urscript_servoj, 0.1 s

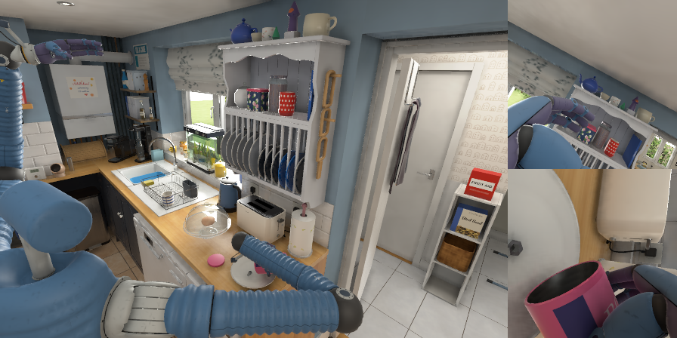R joints 38 84 -48 132 29 -96 42, 507 -598 79, -18 -65 -74, 98 -20 -6, 102, tips 17 -35 132, 26 83 145, 7 82 144, -11 82 140. L joints 109 31 -26 96 -89 67 -87, 458 78 993, -14 -98 -11, -94 17 -31, 116, tips 15 27 139, 23 -111 142, 6 -111 142, -11 -111 137. Torso joints 423. Camera -446 -518 935, 93 2 -36, 3 -100 2
servoj([0.6611, 1.4704, -0.8347, 2.3013, 0.5050, -1.6751, 0.7267]) # right
rq_move(31) # right
set_thumb([0.017, -0.035, 0.132]) # right
set_index([0.026, 0.083, 0.145]) # right
set_middle([0.007, 0.082, 0.144]) # right
set_ring([-0.011, 0.082, 0.140]) # right
servoj([1.9109, 0.5414, -0.4458, 1.6671, -1.5447, 1.1681, -1.5271]) # left
rq_move(0) # left
set_thumb([0.015, 0.027, 0.139]) # left
set_index([0.023, -0.111, 0.142]) # left
set_middle([0.006, -0.111, 0.142]) # left
set_ring([-0.011, -0.111, 0.137]) # left
set_torso([0.423])

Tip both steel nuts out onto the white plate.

servoj([0.6577, 1.5385, -0.8072, 2.2925, 0.6264, -1.5254, 0.7877]) # right
rq_move(63) # right
set_thumb([0.016, -0.025, 0.137]) # right
set_index([0.024, 0.074, 0.144]) # right
set_middle([0.007, 0.078, 0.144]) # right
set_ring([-0.011, 0.074, 0.139]) # right
